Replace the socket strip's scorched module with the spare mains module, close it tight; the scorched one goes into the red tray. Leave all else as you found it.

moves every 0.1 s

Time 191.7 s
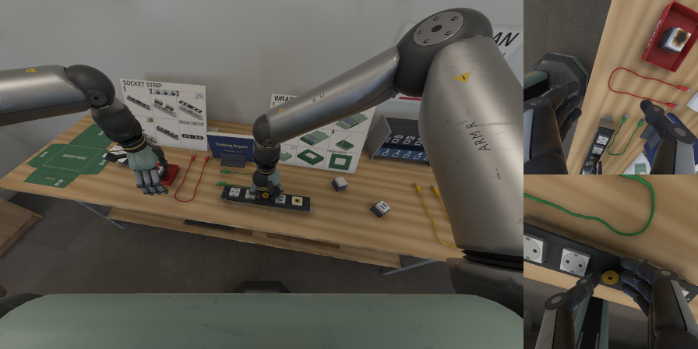C552 R502641339500600500596500526030t500476645i523523647m500523646r477523647e557523318 L413619339501600500490500600089t500554645i523447647m500448647r477447647e369528284 E500552

R501499499500444500500e499501500
R500499499500445500500
R501502499500444501500
R501503499500449501500
R501503498500469500500
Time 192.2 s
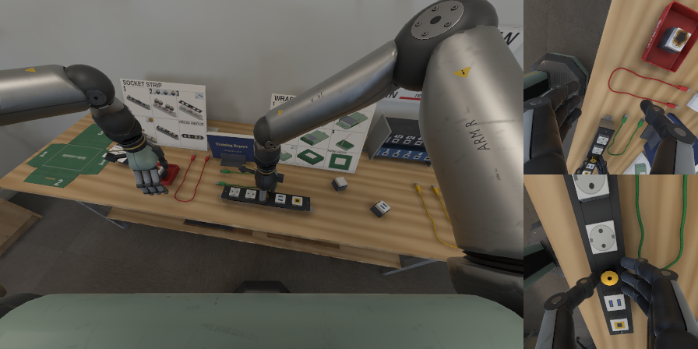C552 R502642339500600500518500598030t500476645i523523647m500523646r477523647e554520317 L413619339501600500490500600089t500554645i523447647m500448647r477447647e369528284 E500552

R500500499500489500500
hold
hold
R501499499500503500500t500501500i500498500m500499500r500498500
R501499499500507500500t500504500i500495500m500496500r500495500
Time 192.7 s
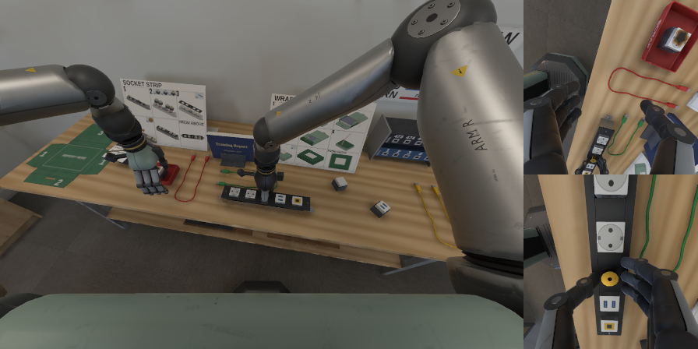C552 R502642339500600500510501600029t500476645i523523647m500523646r477523647e553519317 L413619339501600500490500600089t500554645i523447647m500448647r477447647e369528284 E500552

R501500499501516500500r500495500
R501500499501526500500t500504500i500495500m500496500r500495500
R501499499500538500500i500499500m500499500r500498500
R501499499500549500500t500515494i500493497m500493497r500493497
R501499500500555500500t500527486i500486494m500486494r500486494
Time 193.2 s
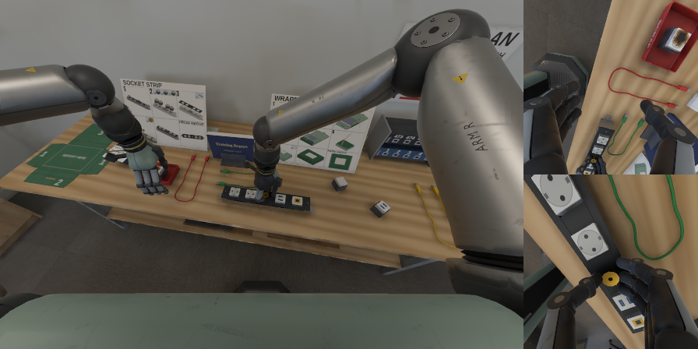C552 R502642339500600500563500578021t500480644i523517646m500519646r477516646e558524318 L413619339501600500490500600089t500554645i523447647m500448647r477447647e369528284 E500552

R501499500500555500500t500530484i500485494m500484494r500485494
R502499500501555500500t500527486i500489496m500482494r500489496
R503499500501556499500t500523489i500496499m500480494r500496499
R504499500500556499500t500518492i500501501m500483495r500501501
R504499499500555500500t500513495i500504503m500485496r500504503e507512502
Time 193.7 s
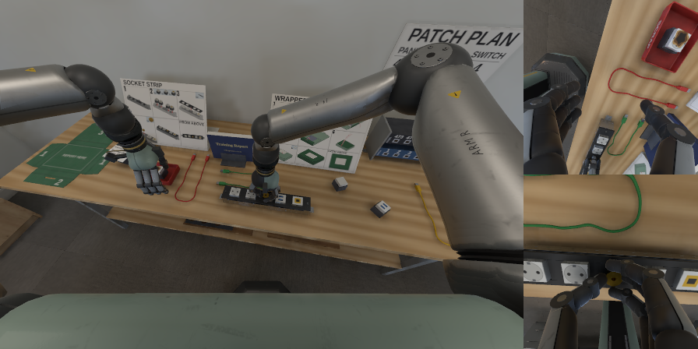C552 R502643339500600500599500486018t500486643i523503641m500521647r477502641e563533320 L413619339501600500490500600089t500554645i523447647m500448647r477447647e370528284 E500552

R503499499500556500500t500509497i500506503m500487497r500506503
R503499498500556500500t500506498i500506503m500489498r500506503
R502499497500556500500t500503499i500506502m500491498r500506502
R501499497500555500500t500502499i500506502m500493498r500506502
R500500498500555500500t500501499m500494498
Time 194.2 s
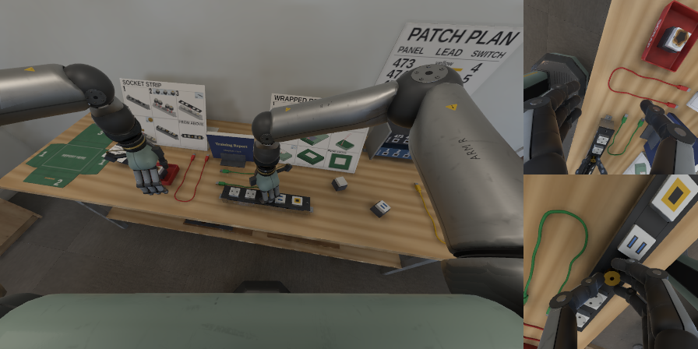C552 R502642339500600500537500407020t500482644i523511645m500520647r477511645e566540321 L413619339501600500490500600089t500554645i523447647m500448647r477447647e369528284 E500552

R499500498500555500500i500504501m500495498r500504501e500504501
R499499498500555500500i500502500m500494498r500502500e497498500
R499499499500556500500t500506498i500499500m500493498r500499500e496498500
R499499499500556500500t500511496i500496499m500491497r500496499e500502501
R500499499500555500500t500516494i500494498m500489497r500494498e501505501
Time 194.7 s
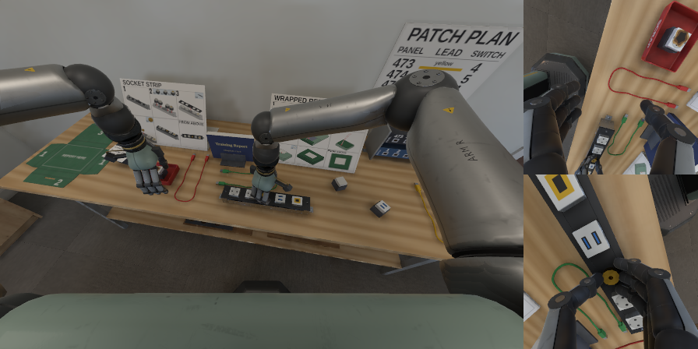C552 R502643339500600500440500420020t500481644i523513645m500519646r477512645e566542322 L413619339501600500490500600089t500554645i523447647m500448647r477447647e369528284 E500552

R500500499500556501500e500502500
R499500499500555500500t500514495e498499500
R498499499500555500500t500511496i500500501m500491497r500500501e497497500
R498499499500556500500t500508497i500502501r500502501
R498499499500556500500t500507498i500503501m500493498r500503501e497499500
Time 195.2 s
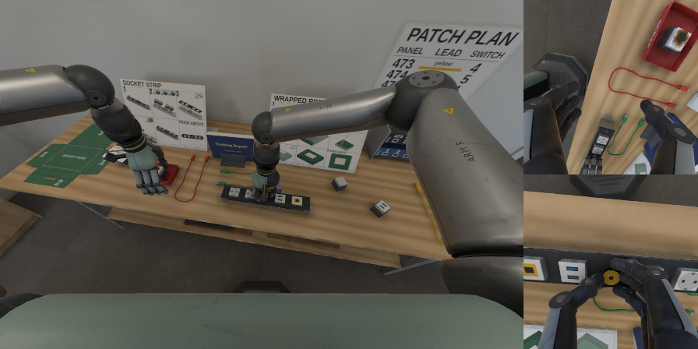C552 R502643339500600500400500502019t500482644i523509644m500519647r477509644e567542322 L413619339501600500490500600089t500554645i523447647m500448647r477447647e369528284 E500552

R498500500500555501500t500506499i500503501r500503501
R498499500501556500500t500505499i500503501m500494499r500503501e498499500
R499500500501555500500t500506498m500495499e497498500
R499500500500555500500t500506498m500496499
R499500500500551501500t500505498i500501500m500497499r500502500
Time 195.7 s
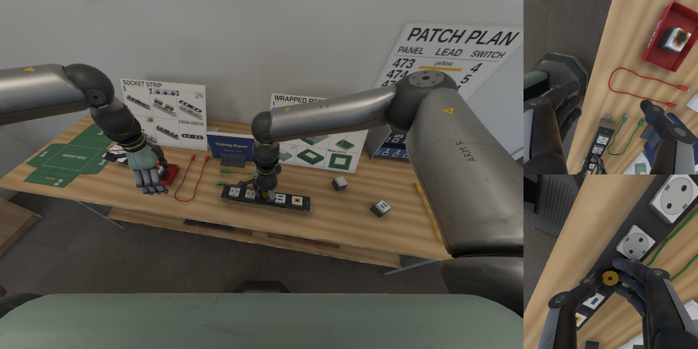C552 R502642339500600499460501592020t500480645i523513646m500518647r477512646e567542322 L413619339501600500490500600089t500554645i523447647m500448647r477447647e369528284 E500552

R499500500501533501500i500501500
R500500500501513500500
Rt500508498i500499500m500496499r500499500
Rt500511496i500497499m500494498r500497499
R500500500500499501500t500509497m500495498
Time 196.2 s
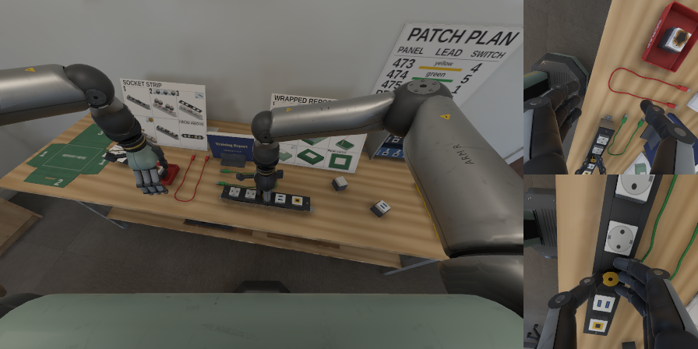C552 R502642339500600500489500599020t500480645i523513645m500518647r477513646e567545322 L413619339501600500490500600089t500554645i523447647m500448647r477447647e369528284 E500552

R500500501500497501500t500503499i500501500m500498499r500500499
R500499501500493500500t500499500m500501500r500502500
R500497501501484500500t500498500i500503501r500503501e497493500
R500495500501474500500i500503500m500501500r500503501
R501496500500461500500t500499500i500503500m500502500r500503501
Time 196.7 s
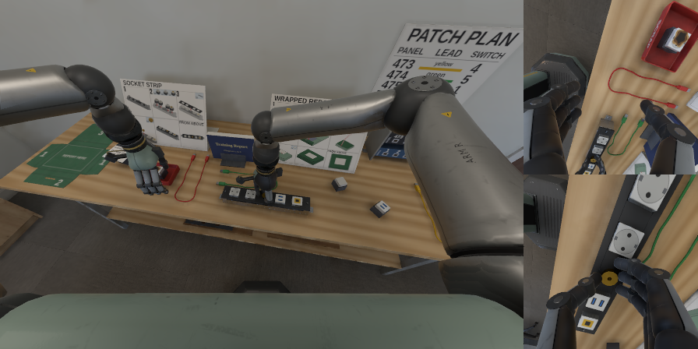C552 R502642339500600500472500596023t500478645i523513645m500519646r477514645e567543322 L413619339501600500490500600089t500554645i523447647m500448647r477447647e369528284 E500552

R501498499500450501500t500498500i500504500m500504500r500504500e495488499
R501499499500446501500t500497499i500504500r500504500
R501499499500445500500e493484498
R501500499500444500500t500498500r500503500
R501499499500444500500t500500501i500504501r500504501
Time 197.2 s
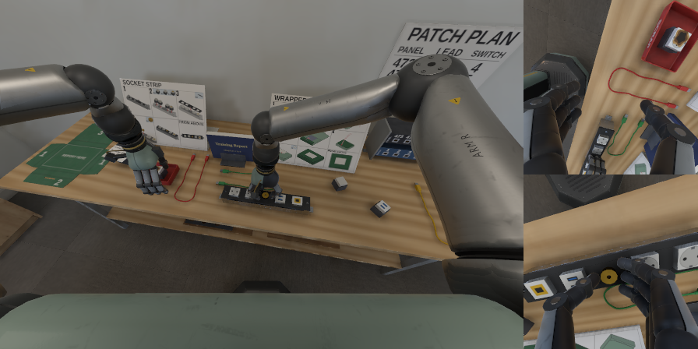C552 R501641339500600500406500534030t500475644i523518645m500522646r477518646e564535321 L413619339501600500490500600089t500554645i523447647m500448647r477447647e369528284 E500552

R502499498500444500500t500501500e492486498
R502499498500444500500t500501500r500503501
R501499499500444501500i500502500
R501499499500445501500e490484496
R502500499500444500500i500501500
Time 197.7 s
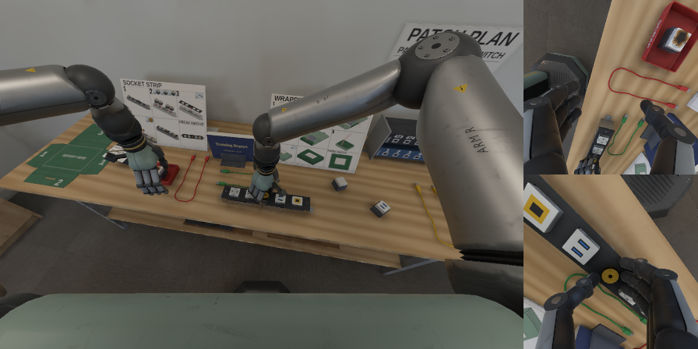C552 R502642339499600500430499428030t500475645i523522646m500523646r477522647e561527319 L413619339501600500490500600089t500554645i523447647m500448647r477447647e369528284 E500552

R501499499500444500500
R501499499500445500500e494493498
R501499499500445501500
R502500499500446501500e498499500
R502499499500444500500e499500500
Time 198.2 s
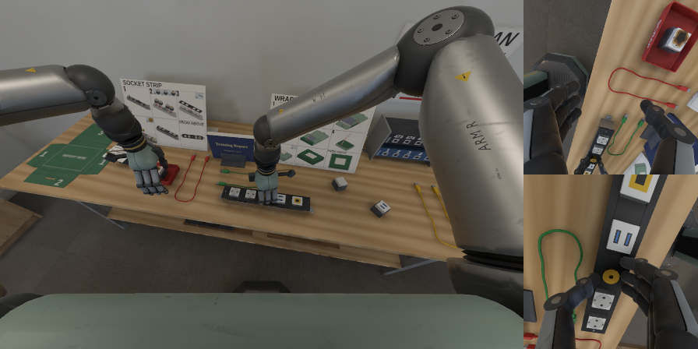C552 R502642339499600500526500403030t500475645i523522646m500523646r477522647e557523318 L413619339501600500490500600089t500554645i523447647m500448647r477447647e369528284 E500552

R501499499500444500500e500503501
R500499500500445500500e499502501
R501499500500444501500e500502501
R501500499500445501500e501503501
R501500499500446501500e499501500
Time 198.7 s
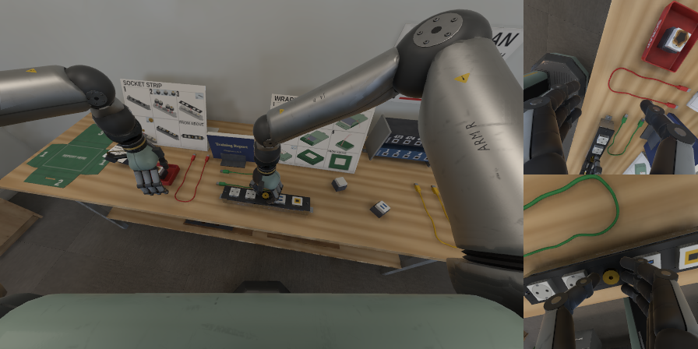C552 R502642339500600499597500474030t500475645i523522646m500523646r477522647e558523318 L413619339501600500490500600089t500554645i523447647m500448647r477447647e369528284 E500552

R501499499500445500500e500503501
R501499499501444500500
R501499499500445501500e498500500
R501499499500445501500
R501500499500446501500
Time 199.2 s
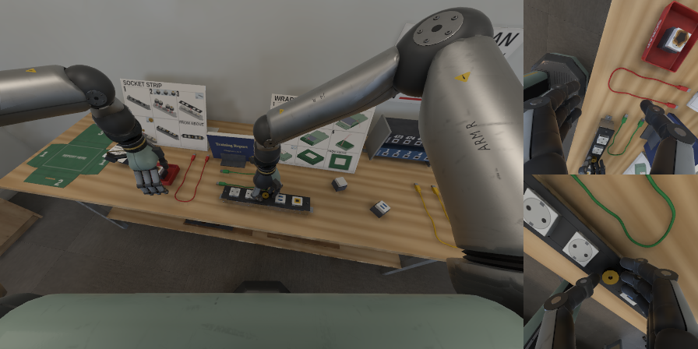C552 R502642339499600500571501570030t500475645i523522646m500523646r477522647e557522318 L413619339501600500490500600089t500554645i523447647m500448647r477447647e369528284 E500552

R500502499500445500500
R500503499500448500500
R501502500500468500500
hold
R501499499
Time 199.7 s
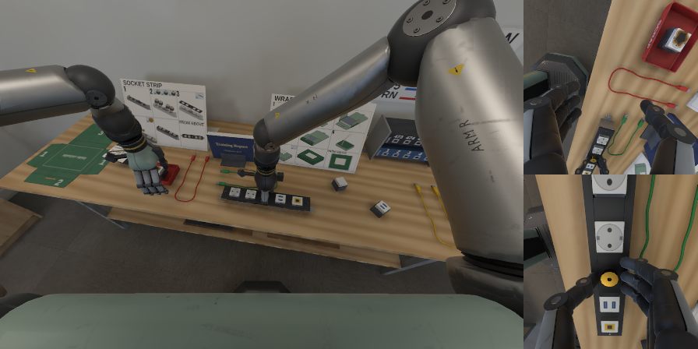C552 R502643339500600500509500600030t500475645i523522646m500523646r477522647e552518316 L413619339501600500490500600089t500554645i523447647m500448647r477447647e369528284 E500552

R501499499500500501500
hold
hold
R501499498500503500500t500502500i500499500m500499500r500498500
R501499499500508500500t500505500i500496500m500495500r500495500
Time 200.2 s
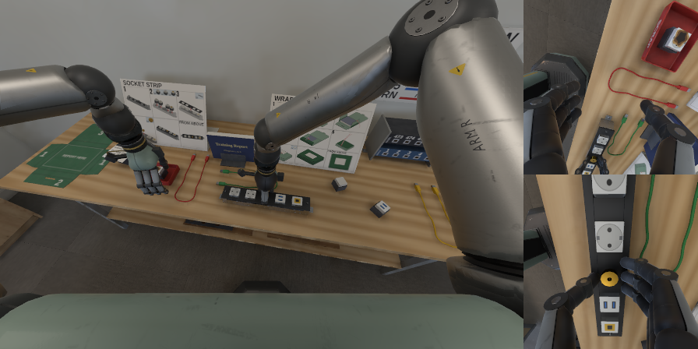C552 R502643339499600500511501599030t500475645i523522646m500523646r477522647e552518316 L413619339501600500490500600089t500554645i523447647m500448647r477447647e369528284 E500552

R501500499500516500500
R501500499501525500500t500505500i500496500m500495500r500496500
R501499499501539500500t500504499i500499500m500499500
R501499499500551500500t500517493i500494498m500492497r500492497
R500499500500557500500t500526488i500489496m500487495r500487495
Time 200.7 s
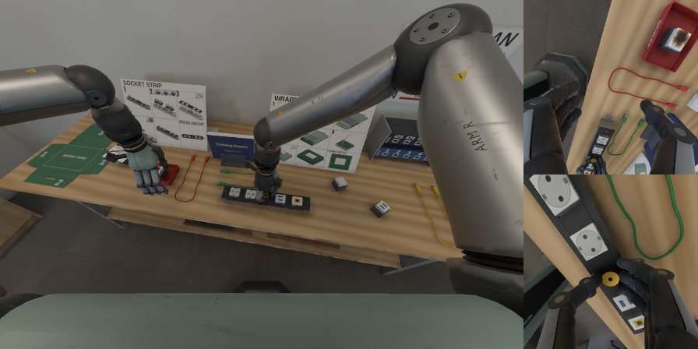C552 R502643339499600500564501577020t500480644i523517646m500518646r477516646e557523318 L413619339501600500490500600089t500554645i523447647m500448647r477447647e369528284 E500552

R501499500500559500500t500524488i500489496m500486495
R502499500500559499500t500522489i500492497m500483494r500492497
R502499500500559499500t500518492i500497500r500497500
R503499500500558500500t500514494i500501501m500486496r500501501
R503499499500558500500t500511496i500503502m500488497r500504502e508515503
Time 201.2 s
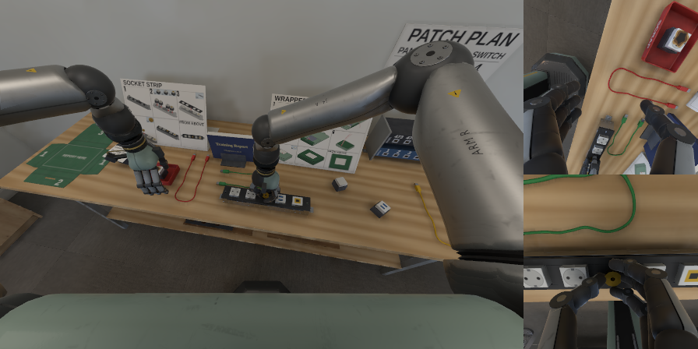C552 R502643339500600500597500477018t500484643i523507643m500520647r477504642e563532320 L413619339501600500490500600089t500554645i523447647m500448647r477447647e370528284 E500552

R502499498500558500500t500508497i500504502m500489497r500505502
R501499498500559500500t500506498i500504502m500491498r500505502
R501499498500559500500t500505499i500504502m500492498r500504502
R500499498500558500500t500504499i500504501r500504501e503513501
R500499498500558500500t500503499m500493498r500503501
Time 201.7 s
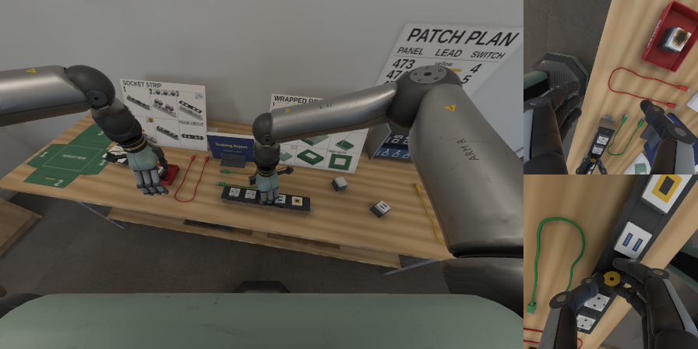C552 R502643339499600500536500407020t500482645i523512645m500520647r477510645e566540321 L413619339501600500490500600089t500554645i523447647m500448647r477447647e369528284 E500552

R499499498500558500500t500502500i500503501m500494499r500503501e500507501
R499499498500559500500t500502500m500495499e498503501
R499499499500558500500t500503499m500493498e497499500
R501500499500558500500i500501500m500495498e498501500
R502499498499558500500t500503499i500501500m500497499r500501500e500503500
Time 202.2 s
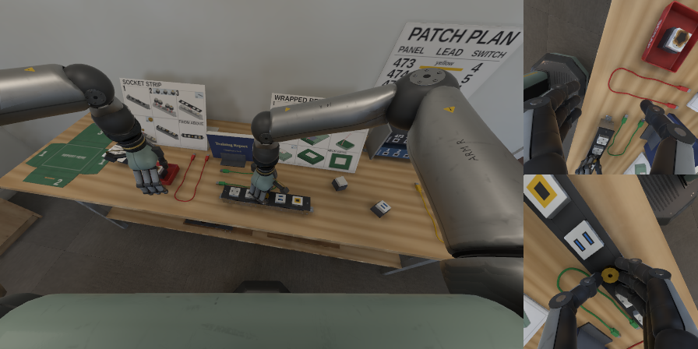C552 R501642339499600500426500432020t500480645i523515646m500517646r477513646e567541321 L413619339501600500490500600089t500554645i523447647m500448647r477447647e369528283 E500552

R502499497499559500500t500503499i500502500e500503501
R501499497500558500500t500505498i500501500e499503501
R500500498500559500500t500507498i500499500m500496499r500499500e496498500
R500501498500554500500t500510496i500498499m500495498r500498499
R499499499500535500500t500511496i500497499m500494498r500497499
